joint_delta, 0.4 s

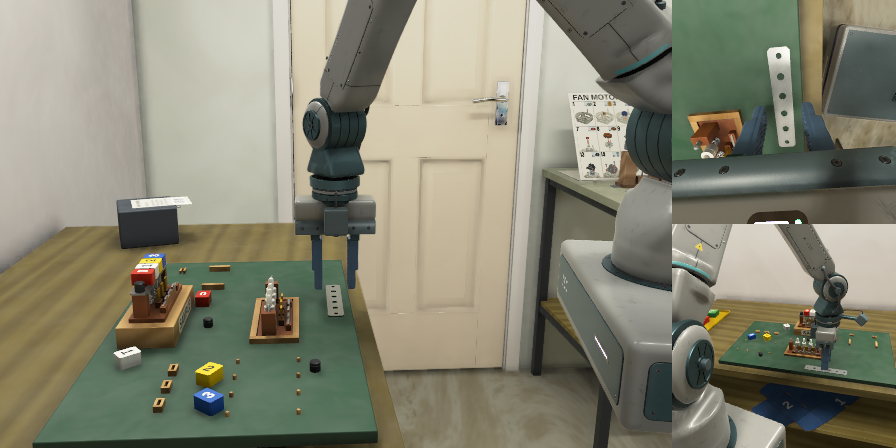R joints -15 39 -33 120 40 33 31, 484 -93 46, 0 0 -100, -98 -20 0, 36. Torso joints 521. Base. Camera 347 778 354, 15 -96 -25, -99 -15 0

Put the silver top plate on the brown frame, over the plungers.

R518521523497519479485500 B500500500
